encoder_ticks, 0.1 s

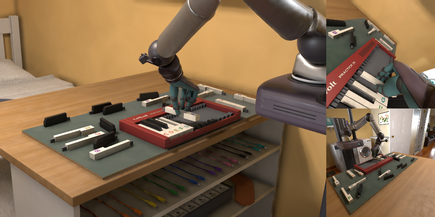R joints -72 63 -54 105 19 51 105, 436 112 76, 0 0 -100, 0 -100 0, 7, tips 15 35 125, 24 57 126, 6 58 125, -10 43 56, -22 42 51. Torso joints 727. Base. Camera -356 1037 496, 65 -69 -32, -72 -69 3
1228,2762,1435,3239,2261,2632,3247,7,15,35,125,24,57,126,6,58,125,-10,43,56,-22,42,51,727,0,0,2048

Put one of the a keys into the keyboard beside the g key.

1234,2776,1445,3236,2269,2626,3254,0,17,51,120,23,49,124,6,52,123,-10,43,56,-21,41,51,727,0,0,2048
